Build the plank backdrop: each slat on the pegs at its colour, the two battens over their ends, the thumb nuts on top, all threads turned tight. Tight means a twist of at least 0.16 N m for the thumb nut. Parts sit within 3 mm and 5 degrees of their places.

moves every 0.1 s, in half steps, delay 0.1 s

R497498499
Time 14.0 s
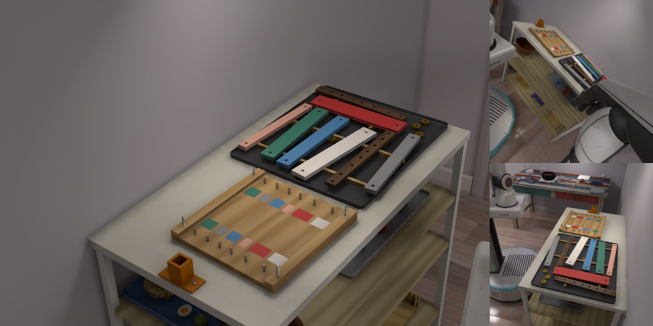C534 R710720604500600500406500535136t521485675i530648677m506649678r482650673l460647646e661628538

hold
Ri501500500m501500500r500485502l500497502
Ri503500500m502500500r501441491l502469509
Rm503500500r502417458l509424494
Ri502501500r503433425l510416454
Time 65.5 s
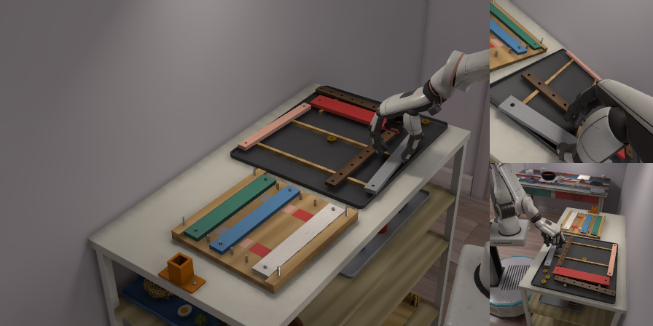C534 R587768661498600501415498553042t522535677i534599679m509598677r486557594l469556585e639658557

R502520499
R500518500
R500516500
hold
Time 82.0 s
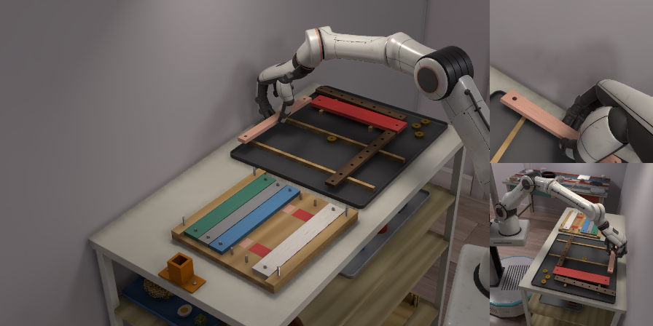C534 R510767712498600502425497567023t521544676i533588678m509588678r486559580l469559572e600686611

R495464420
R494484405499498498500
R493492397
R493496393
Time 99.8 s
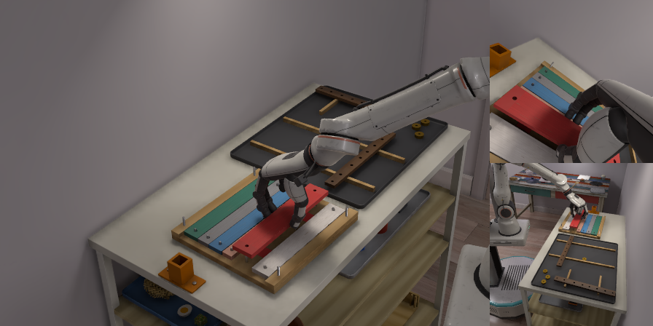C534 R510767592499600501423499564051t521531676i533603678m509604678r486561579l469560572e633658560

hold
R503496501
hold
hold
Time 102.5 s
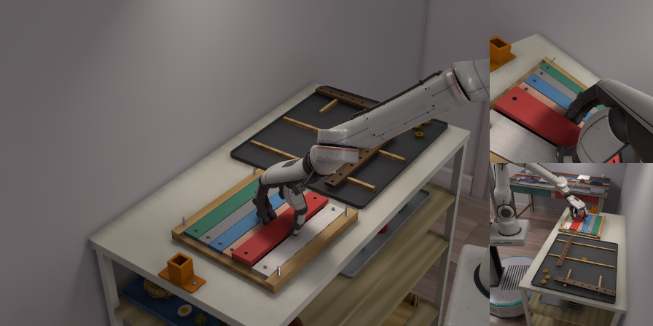C534 R510771592499600501424499565054t521530676i533605678m509605678r486561579l469560572e630658560

Rt500495500i500503500m500503500
Rt500495500
Rt500495500
hold
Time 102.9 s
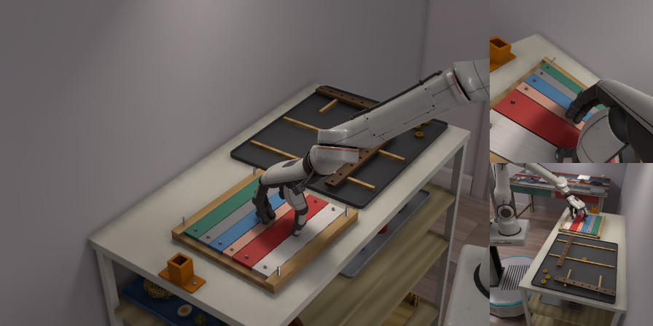C534 R510771592499600501424499565060t521526676i534608678m509608678r486561579l469560572e630658560

hold
hold
R502478499t500505501i500495500m500494500r500496514l501496513
R505456502t500511501i500489500m500489500
R517446521t500503500i500499500m500499500l501498509
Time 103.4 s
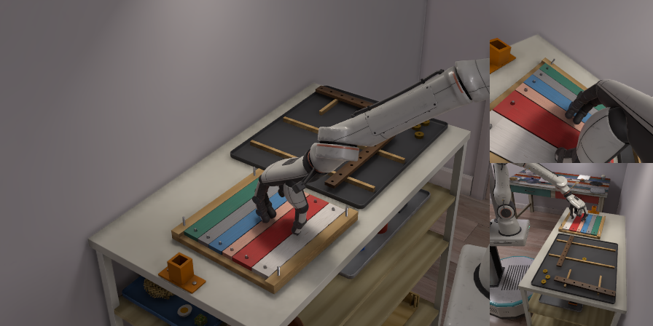C534 R510768592499600502424498565056t521527677i534605678m509605678r486558588l469556580e631658560

R533452545t501508499i500497500m500497499r500501500l501500499
R551468566t500503500i500496500m500496500r500500501l501500500
R561486581500498500500i500496500m500495500l500500501
R565496586t500499500i500501500m500501500
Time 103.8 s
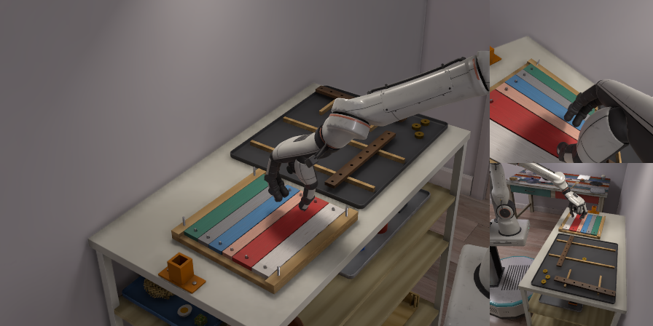C534 R519760603499600502424498565042t522535676i534598678m509599678r486557593l470556584e640658558

R565498586t500506499i500497500m500498500r500500499l500500499
R568498587502498499500t500501500i500498500m500498500r500500501l501500500
R565500586t500503500r500500499l501500500
R565500586t500498500r500500501l500500501
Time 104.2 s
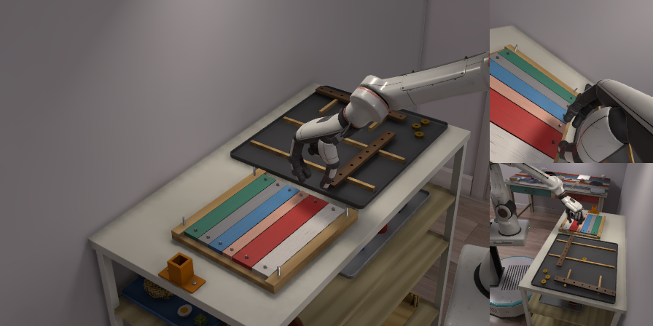C534 R533759623498600501423498564038t522537676i534596678m509597678r486557594l470556584e646658555

R564500584t500499500
R566500588502498499500
R565500586
R565500586502498499500
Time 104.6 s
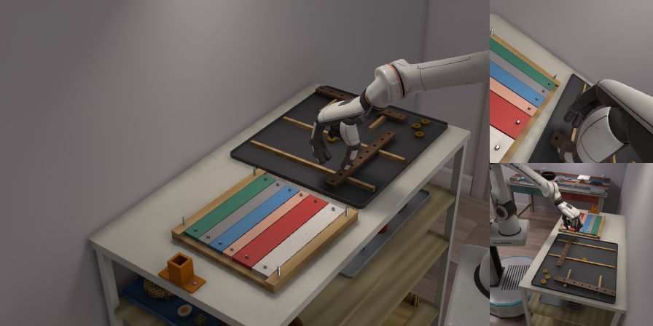C534 R547759642498600501423498563039t521537676i534597678m509597678r486557594l470556585e644658553

R565498586
R561502581502498499500
R553506571
R542520556
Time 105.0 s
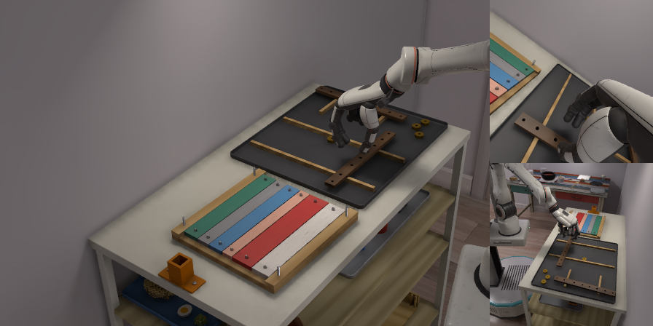C534 R561760660497600501422497562039t521537676i534597678m509597678r486557594l470556585e639658558

R533530543
R518536523
R505532507
R501520497
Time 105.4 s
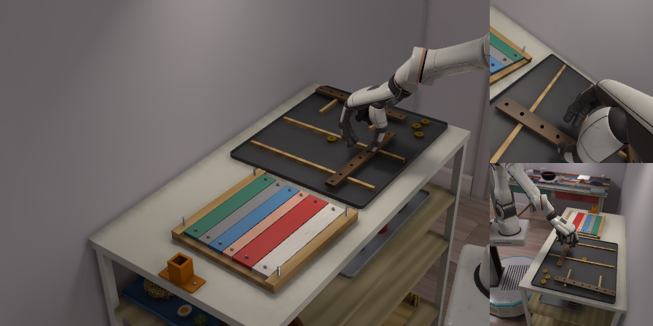C534 R567766668498600501422498562039t521537676i534597678m509597678r486557594l470556585e636658565

hold
R499498498500500500500
R499498498
hold
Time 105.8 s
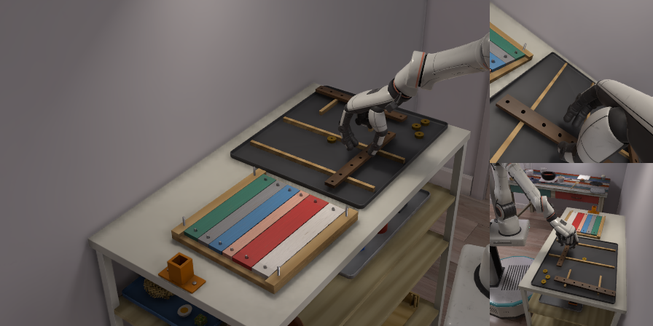C534 R567768668498600501422497562039t521537676i534597678m509597678r486557594l470556585e635658566

hold
hold
hold
R499500498
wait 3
R502514499
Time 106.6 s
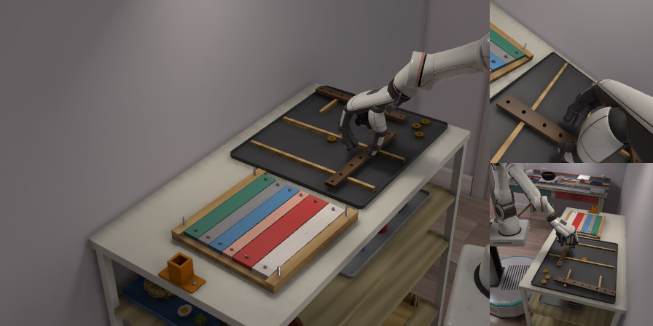C534 R567768668498600501422498562039t521537676i534597678m509597678r486557594l470556585e635658566

R503528501
R503530501
R502524499502502499500
R501514497
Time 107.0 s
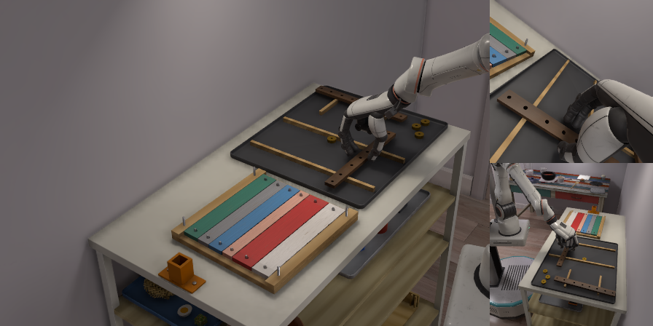C534 R567773668498600501422498562039t521537676i534597678m509597678r486557594l470556585e634658568

hold
hold
Rt500502500i500498500m500498500
Rt500507500i500492500m500492500
Rt500500501i500499500m501500500
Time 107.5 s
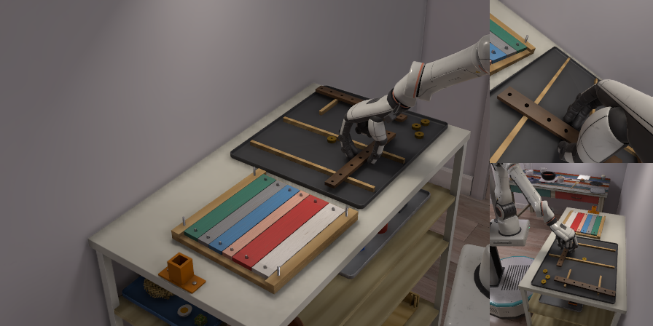C534 R567775668498600502422498563038t521537676i534596678m509596678r486557594l470556585e634658569

Rt500504499i500498499m500499499r500500498l501500499
Rt501510498i499496499m500496499r500500496l501500496
Rt501516496i499492498m499492498r500500496
Rr500500496l501501496
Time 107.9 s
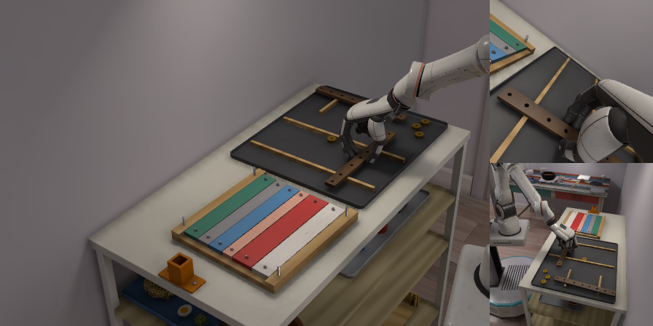C534 R567775668498600502422498563028t522543676i533592677m509592677r486557592l470556583e634658569

Rm500494498r500500496l501501496
Rr500500496
Rr500501496l500501497
Rr500501496l500501497
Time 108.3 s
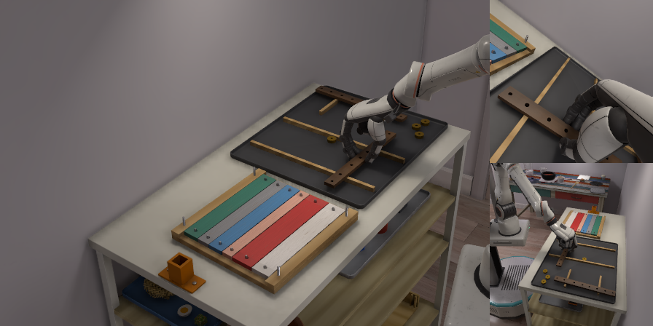C534 R567775668498600502422498563025t522544676i533591677m509591677r486557587l470557578e634658569

hold
Rr499501496l500501497
hold
R500494500
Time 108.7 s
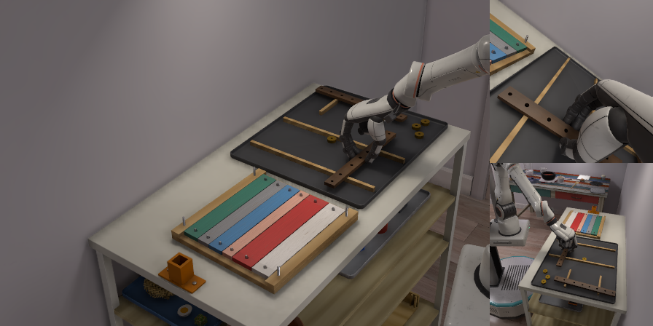C534 R567775668498600502422498563025t522544676i533591677m509591677r486558582l470558575e634658569

R500478500r500502499l500501499
R499458498
R488442487
R477438475499498498500r499502499
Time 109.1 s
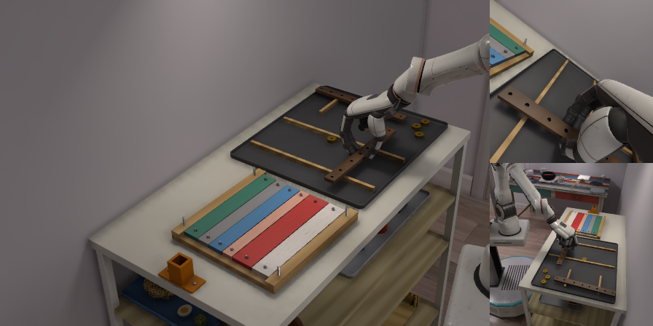C534 R567770668498600502422497563025t522544676i533591677m509591677r486560580l469559573e635658566

R473454472500486500500
R475478476500474500500
R476492479498468501500
R477494481498464501500
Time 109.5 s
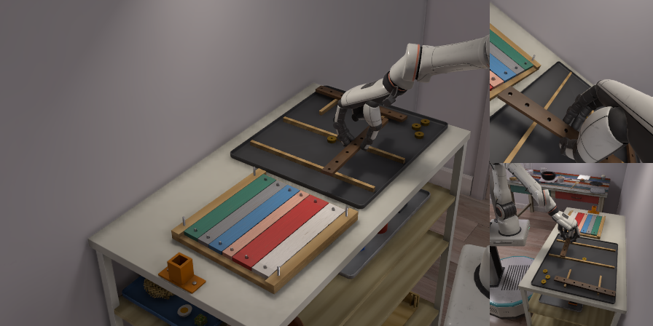C534 R561761662499600502415498552025t522544676i533591677m509591677r485561580l469560573e636658563

R476496478498464501500
R474498474498464501500
R471498471499464503500
R466498469499464503500
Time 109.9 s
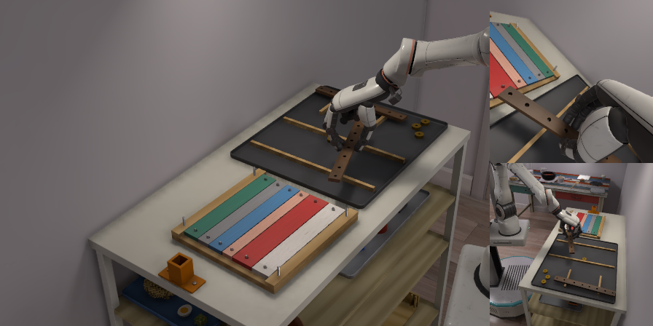C534 R556760658499600501405499531025t522544676i533591677m509591677r485561580l469560573e635658566

R465500467498466501500
R465500467498464501500
R464500465498464501500
R465500467498466501500
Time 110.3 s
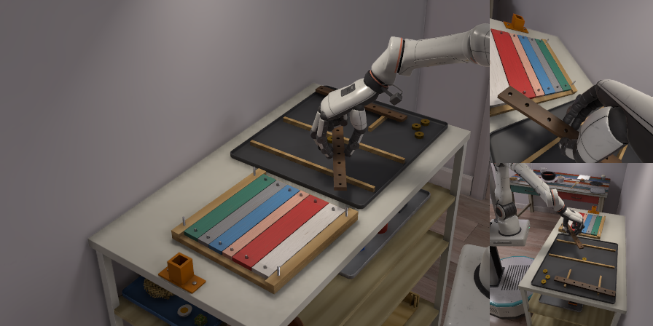C534 R549760651498600501400498504025t522544676i533591677m509591677r485561580l469560573e632659570

R465500467498466501500
R465498467498464501500
R465498467499464503500
R465500467498466501500
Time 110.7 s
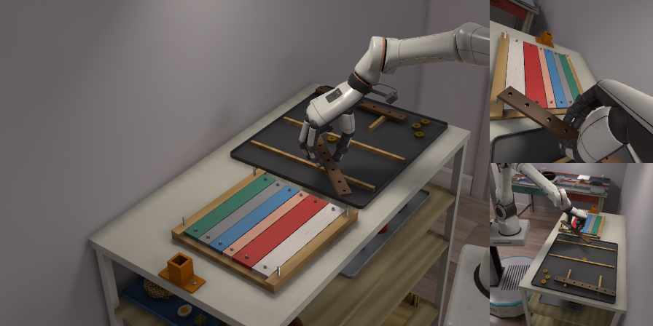C534 R541760643499600500403499477025t522544676i533591677m509591677r485561580l469560573e627660575

R467500468498466501500
R468498470498466501500
R474498474498464501500
R478500479498464501500
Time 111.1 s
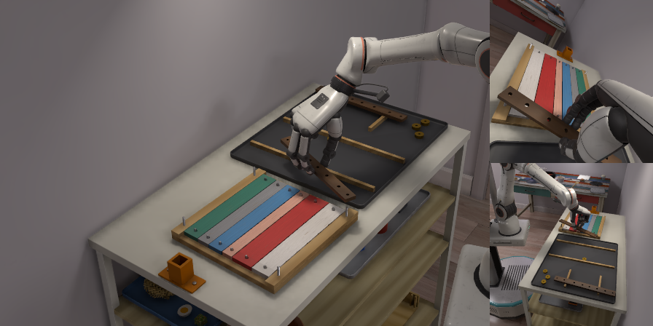C534 R532760635498600500414498448025t522544676i533591677m509591677r485561580l469560573e620663582

R482500482498466501500
R485500485498468501500
R488500487498474501500
R488502487497480499500
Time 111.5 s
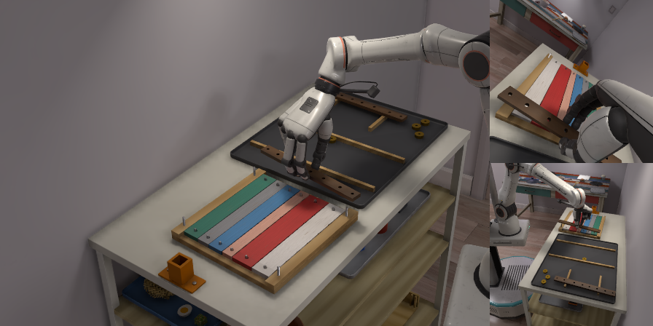C534 R528760632498600499429498430025t522544676i533591677m509591677r485561580l469560573e615665585

R482504482499488498500
R475506476
R478510477
R486514482
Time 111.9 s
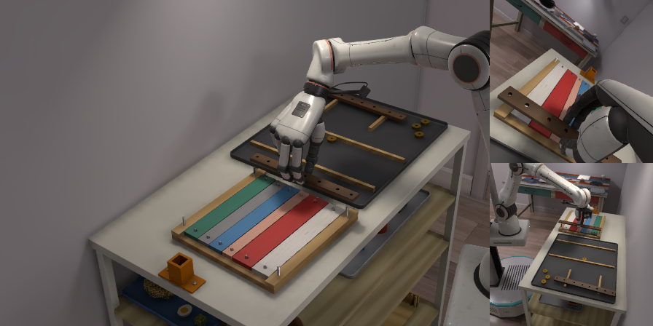C534 R524761628499600498436498423025t522544676i533591677m509591677r485561580l469560573e611667587

R494510491
R498502496499500503500
hold
hold
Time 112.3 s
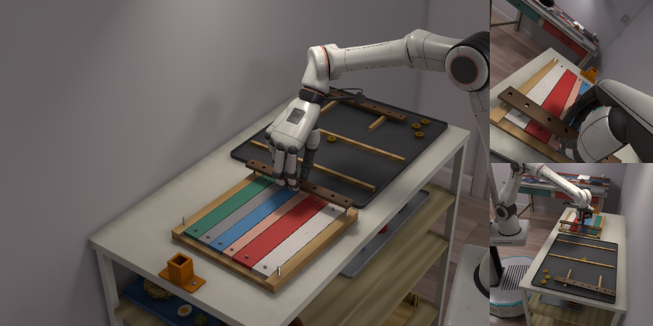C534 R522764626499600498436498423025t522544676i533591677m509591677r485561580l469560573e610667587

hold
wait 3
R504498498
hold
hold
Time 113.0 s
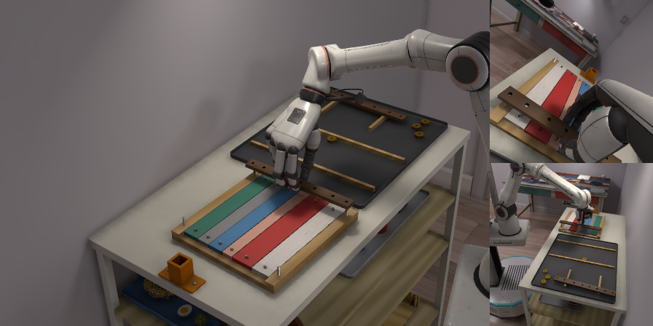C534 R522764626499600498436497423025t522544676i533591677m509591677r485561580l469560573e610667587

hold
R503500503
R504502505
R504502505503502501500
R503502503
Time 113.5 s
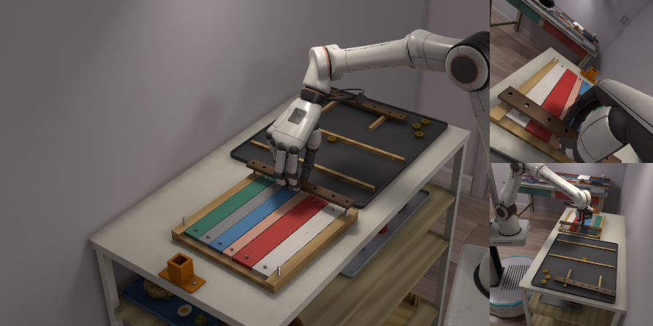C534 R522765627498600498436498423025t522544676i533591677m509591677r485561580l469560573e610667587

R503504501
R502510499
R502510499
R502510499
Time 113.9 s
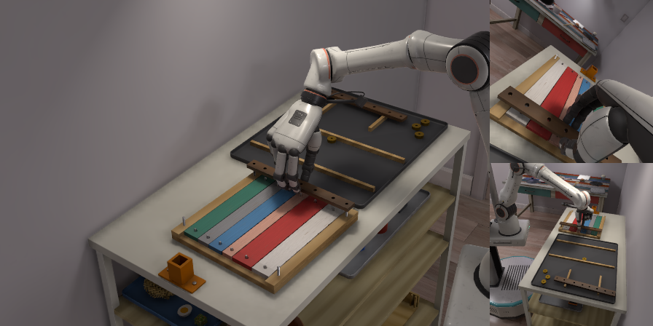C534 R522766627498600499436498424025t522544676i533591677m509591677r485561580l469560573e610667587

R502510499
R502512499
R502510499
R502510499
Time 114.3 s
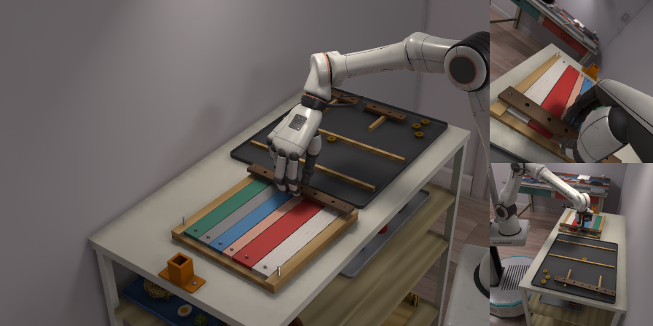C534 R522769627498600499436498423025t522544676i533591677m509591677r485561580l469560573e609668588

R502510499
R502508499
R502504499
hold
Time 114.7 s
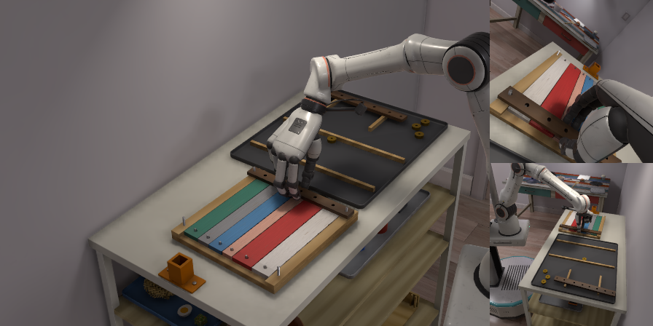C534 R522772627498600499436498423025t522544676i533591677m509591677r485561580l469560573e609668589

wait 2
Rt500506499i500497500m500497499
Rt500499500i500499500m500499500
Ri500501500m500501500
Rt500499500i500502500m500502500
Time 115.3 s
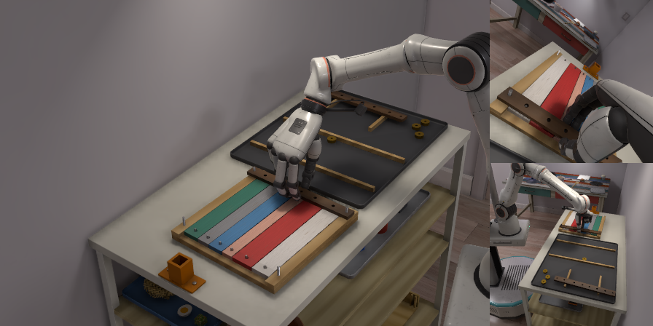C534 R522772627498600499436498424027t522543676i534591678m509591677r485561580l469560573e609668589

Rt500499500i500503500m500503500
Rt500498500i500503500
hold
hold
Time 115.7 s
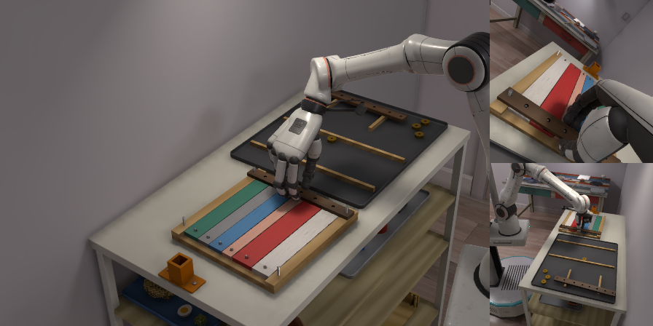C534 R522772627498600499436498424033t521540676i534594677m509594678r485561580l469560573e609668589

hold
hold
R502476499t500499500i500501500m500501500r501500500l499500500
R503454503
R511444521t500498500m500501500r500500504l500500503
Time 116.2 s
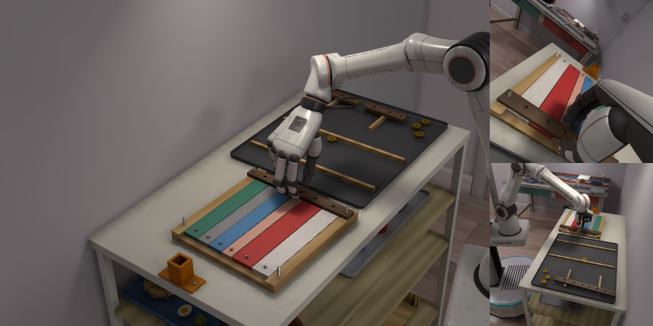C534 R523767627498600499436498423034t521540676i534595677m509595678r486561580l468560572e610668588

R521450541500502500500t500497500m500501500r500499506l501497507
R521468541500514500500i500501500m500501500r500495507l503495506
R516488528500528500500r500497507l502498506
R514496523500536500500m500501500r499501505l500501504
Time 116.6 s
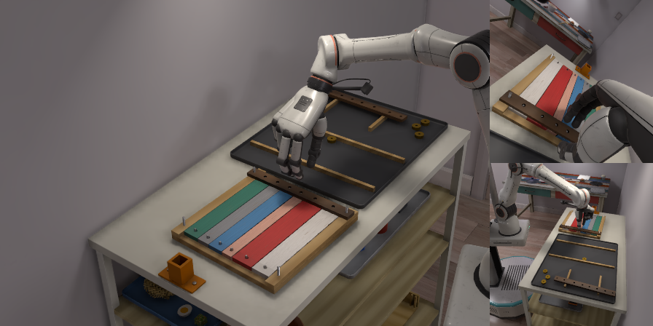C534 R526760635498600499430498428038t521537676i534596677m509596678r486557587l470555579e612667588

R514496524500536500500r499501505l500501504
R516496528500536500500r500500503
R515496533500536500500
R520498537502536499500r500499501l501499501
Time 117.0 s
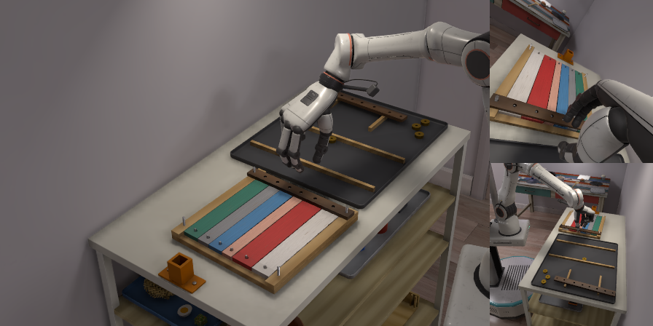C534 R529759641498600499413497451038t521537676i534596677m509597678r486558593l469556584e617665585

R521498541503536501500r500499501
R522498543503534501500
R523498545502534499500
R523500545502536499500
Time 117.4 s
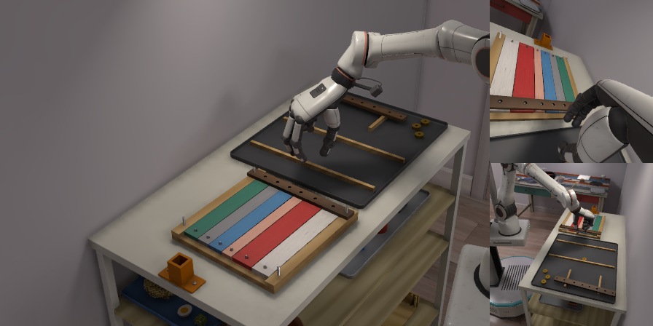C534 R533759650498600500403498476039t521537676i534596677m509597678r486557594l470555585e621663583

R523500545503536501500
R522498543503536501500
R521498546502536499500
R520498544502534499500
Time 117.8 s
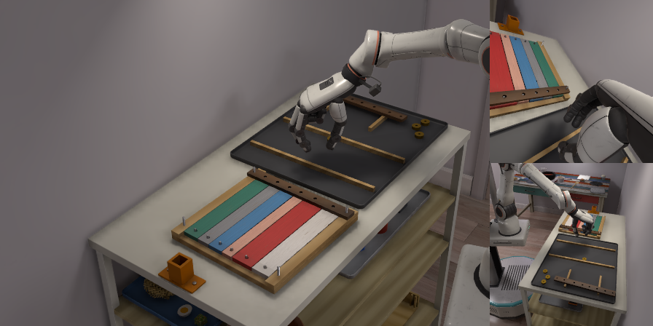C534 R538759661498600500400498504039t521537676i534596677m509597678r486557594l470555585e624662581

R523498545503534501500
R523498545503536501500
R522498543502536499500
R522500543502536499500
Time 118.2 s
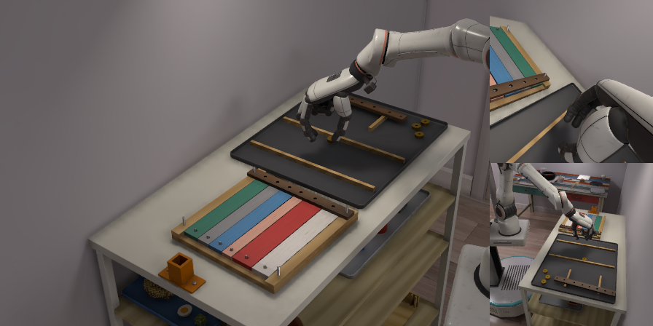C534 R542759671497600500405497531039t521537676i534596677m509597678r486557594l470555585e626661580

R523500545502536499500
R521498546502536499500
R520498544502536499500
R522500543501534497500
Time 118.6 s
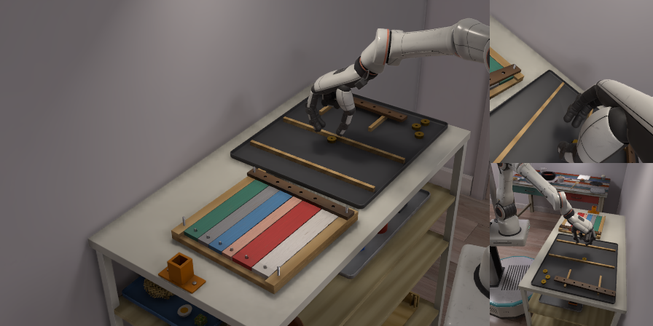C534 R547759681497600501417498556039t521537676i534596677m509597678r486557594l470555585e627661580

R522500543501534497500
R521500546504536498500
R521498546504536498500
R520498544502536499500
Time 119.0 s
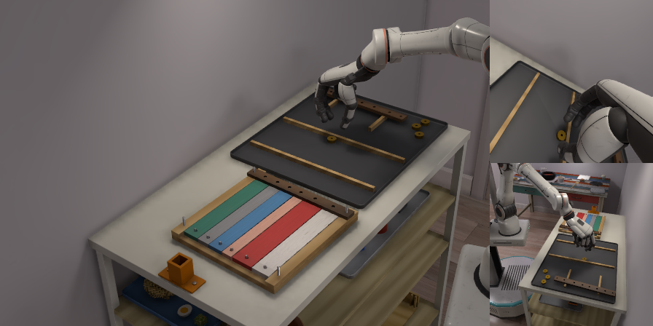C534 R552759691498600501436498577039t521537676i534596677m509597678r486557594l470555585e626662582

R520500544501536497500
R521500546503536497500
R521498546503536497500
R521498546504536498500
